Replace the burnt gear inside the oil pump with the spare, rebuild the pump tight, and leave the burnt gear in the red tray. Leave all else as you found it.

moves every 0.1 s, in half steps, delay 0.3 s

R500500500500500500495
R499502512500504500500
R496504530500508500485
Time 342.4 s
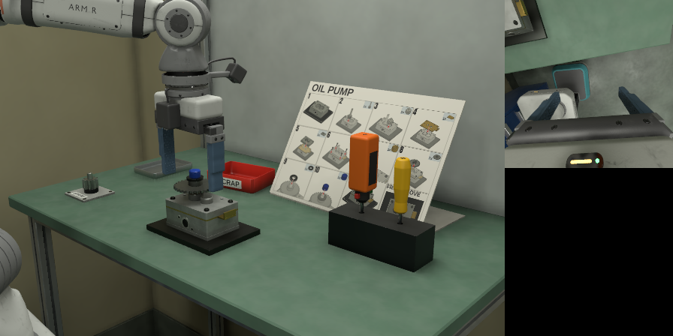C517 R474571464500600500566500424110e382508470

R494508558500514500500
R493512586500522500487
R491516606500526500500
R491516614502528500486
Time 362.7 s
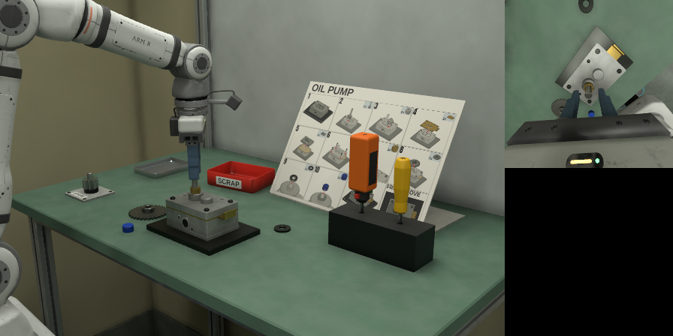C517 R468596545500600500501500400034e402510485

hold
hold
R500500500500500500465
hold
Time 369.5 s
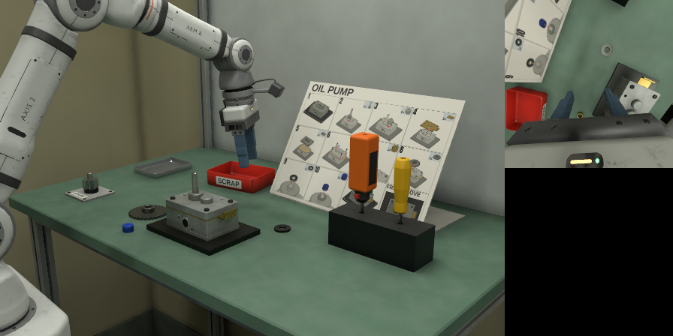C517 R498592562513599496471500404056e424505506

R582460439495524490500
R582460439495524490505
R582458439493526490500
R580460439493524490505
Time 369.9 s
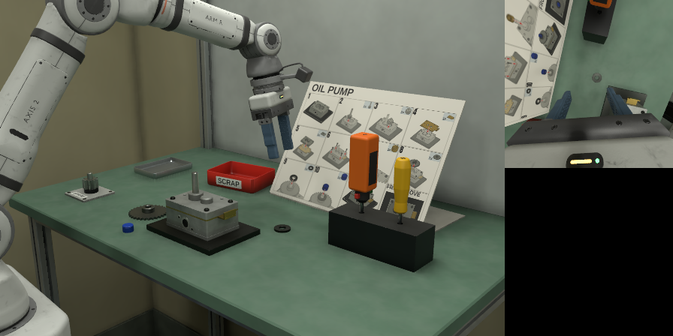C517 R515584549519598490454500411066e429506503

R574462443493522490500
R565468450493520492500
R548476463494516494500
R529486478496510496500
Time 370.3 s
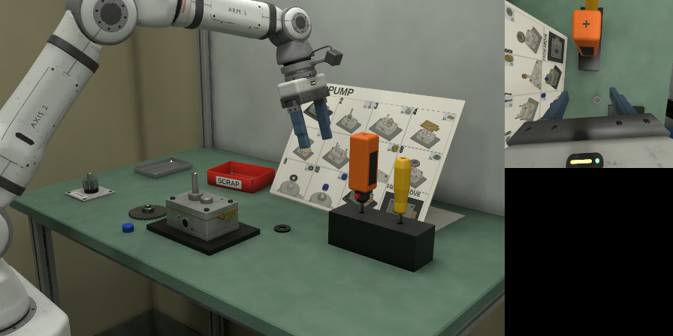C517 R532576537523596482439500421076e437510501

R513492489
hold
R500498500500500500500
hold
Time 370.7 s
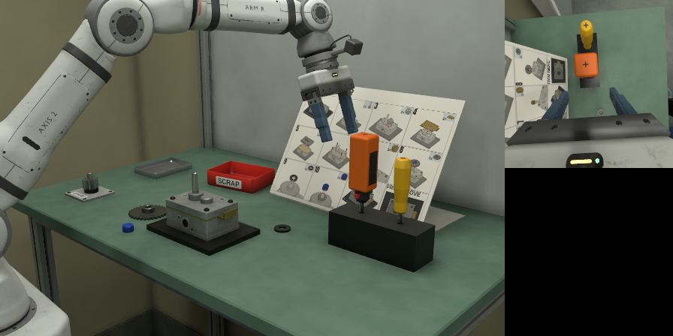C517 R541571530525594477431500427076e444515501

hold
R506512494500500500497
R515524485500500500489
R526540476500502500500
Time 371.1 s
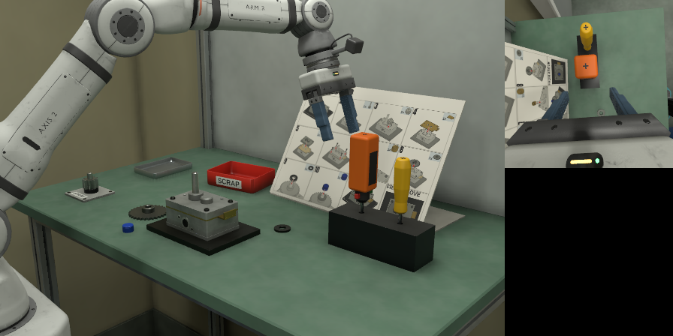C517 R541571530525594476431500427076e444515501

R532548468500502500488
R536552464
R538548462
R530536470
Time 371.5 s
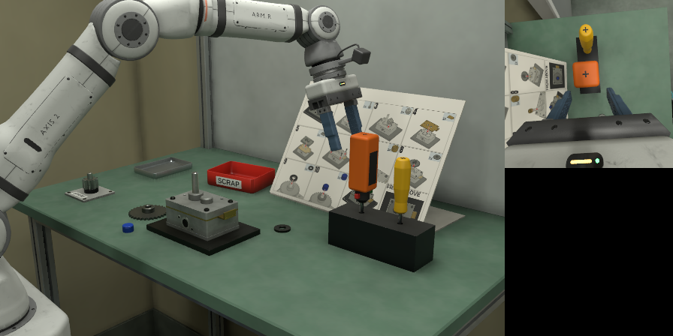C517 R545577526525594476431500428061e446517500

R521522479
R509510491
R502504496500500500497
R500500500
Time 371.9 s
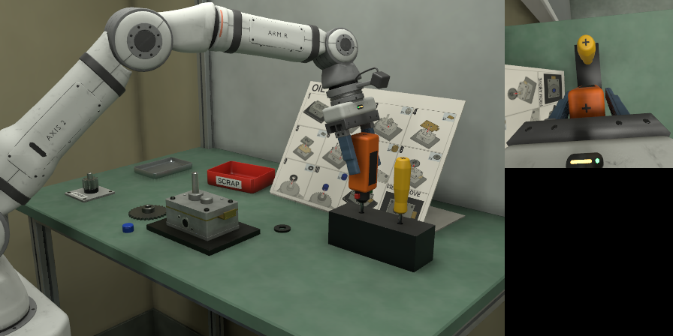C517 R552586520524594476431500428060e452521498

R500498500500500500460
R500498500500500500460
R500498500500500498460
R500498500500500498460
R498500500500500500460
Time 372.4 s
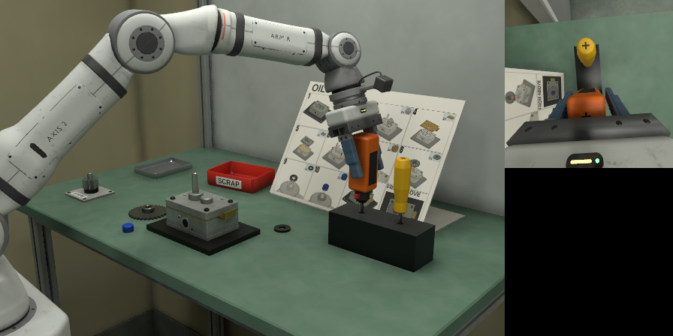C517 R553587519524594476431500428060e453522498

R498500500500500500490
R500500500500500500490
R500500500500500500490
hold
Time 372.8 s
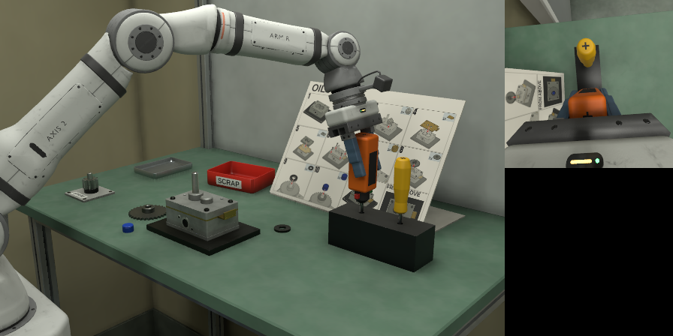C517 R553587519525594476431500428042e452521498

hold
hold
hold
R500478500
R500452500
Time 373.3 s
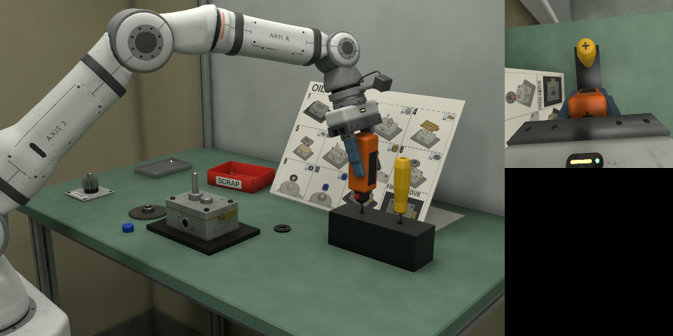C517 R553587519525594476431500428042e452521498

R500416500502500500500
R494396502
R478406507500500500500
R455432515
R426464521
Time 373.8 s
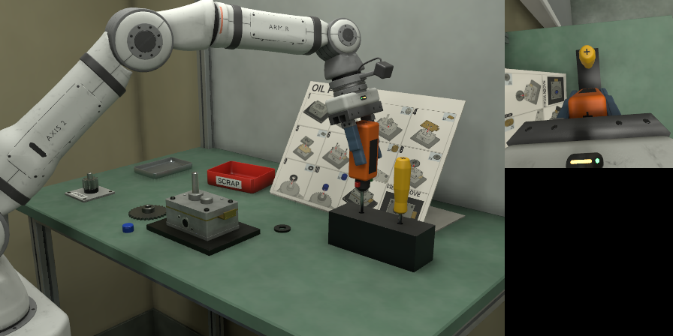C517 R553578519525594476431500428042e452521498

R404486526
R390496529
R386496531
R388498531
